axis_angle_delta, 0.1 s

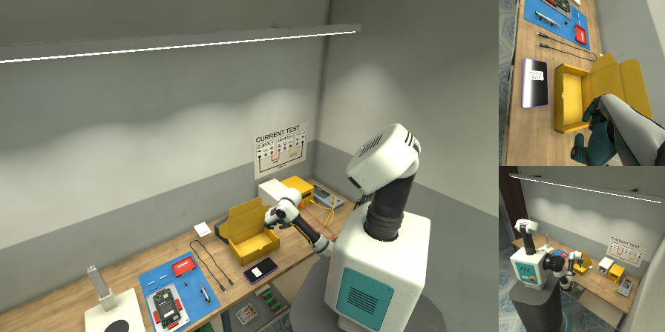R 402 -285 161, -9 -34 -93, 90 38 -23, 12, tips 18 28 107, 18 66 108, 6 43 74, -10 40 66, -22 39 59. Base. Camera -12 484 999, 51 -70 -50, -82 -57 -4

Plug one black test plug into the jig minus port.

position: -0.1 -0.2 0.0; rotation: 0.27 -0.96 0.05 0.1; gripper: 1.2; thumb: 0.0 -0.1 0.0; index: 0.0 0.0 0.0; middle: 0.0 0.0 0.0; ring: 0.0 0.0 0.0; little: 0.1 0.0 -0.1
base: 1.1 3.9 3.7
